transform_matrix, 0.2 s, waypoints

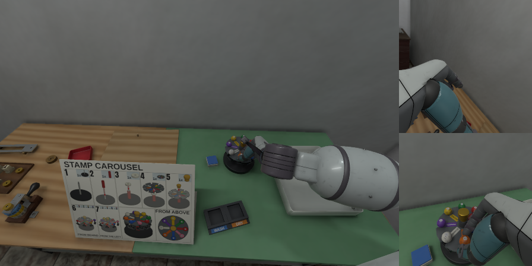R 547 -288 126, 35 33 -88, 65 -76 -3, 9, tips 21 36 153, 23 77 155, 9 56 78. L 536 504 560, 54 -55 -64, -69 -72 5, 83, tips 21 14 152, 22 -126 154, 8 -54 93. Base. Head -13 45. Camera 177 -18 678, 69 -16 -71, -22 -97 0
right matrix: 0.679 0.648 0.346 0.547 0.561 -0.761 0.325 -0.288 0.474 -0.027 -0.880 0.126; gripper: 0.009; thumb: 0.021 0.036 0.153; index: 0.023 0.077 0.155; middle: 0.009 0.056 0.078
left matrix: 0.487 -0.689 0.537 0.536 -0.416 -0.723 -0.551 0.504 0.768 0.045 -0.639 0.560; gripper: 0.083; thumb: 0.021 0.014 0.152; index: 0.022 -0.126 0.154; middle: 0.008 -0.054 0.093
base: 0.000 0.000 0.000
head: -0.226 0.786

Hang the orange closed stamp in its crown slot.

right matrix: 0.785 0.467 0.406 0.554 0.404 -0.884 0.235 -0.277 0.469 -0.021 -0.883 0.124; gripper: 0.000; thumb: 0.022 0.046 0.150; index: 0.025 0.067 0.152; middle: 0.009 0.055 0.079
left matrix: 0.487 -0.689 0.536 0.536 -0.415 -0.723 -0.552 0.504 0.768 0.046 -0.638 0.559; gripper: 0.084; thumb: 0.021 0.013 0.152; index: 0.022 -0.130 0.153
